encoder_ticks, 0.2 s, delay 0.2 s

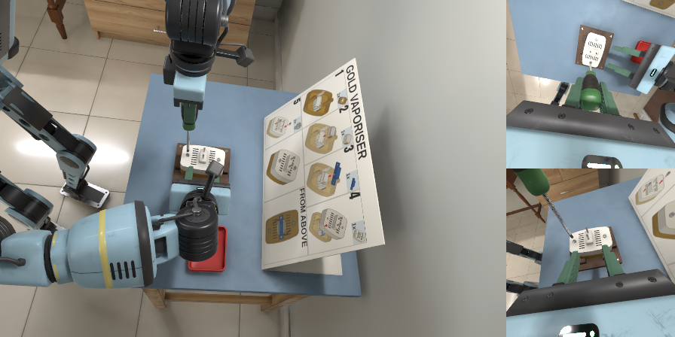R joints 93 9 -70 49 -64 75 -84, 570 47 93, -30 76 -58, 93 36 0, 42. L joints 124 26 -89 94 97 -94 -90, 514 95 233, 0 0 -100, 36 -93 0, 29. Torso joints 397. Camera 689 -266 758, -3 49 -87, 91 38 18
3106,2148,1255,2610,1319,2898,1092,42,3464,2342,1039,3122,3148,981,1022,29,397

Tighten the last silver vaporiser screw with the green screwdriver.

3106,2148,1255,2609,1319,2898,1092,42,3478,2349,1019,3129,3161,997,1637,0,398
